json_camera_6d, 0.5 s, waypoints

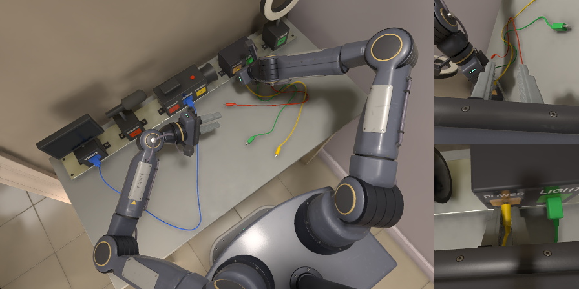R 89 -270 1057, -33 -20 92, 81 -55 18, 11. L -2 -77 907, 85 -31 43, -11 69 71, 29. Base. Camera 954, -4 -35 -94
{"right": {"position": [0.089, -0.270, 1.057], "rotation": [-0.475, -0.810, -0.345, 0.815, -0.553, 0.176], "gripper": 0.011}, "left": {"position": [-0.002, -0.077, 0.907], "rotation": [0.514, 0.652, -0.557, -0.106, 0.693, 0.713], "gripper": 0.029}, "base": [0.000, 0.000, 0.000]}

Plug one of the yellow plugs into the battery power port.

{"right": {"position": [0.078, -0.284, 1.060], "rotation": [-0.468, -0.803, -0.368, 0.814, -0.554, 0.175], "gripper": 0.000}, "left": {"position": [-0.002, -0.077, 0.907], "rotation": [0.514, 0.652, -0.557, -0.106, 0.693, 0.713], "gripper": 0.029}, "base": [0.000, 0.000, 0.000]}
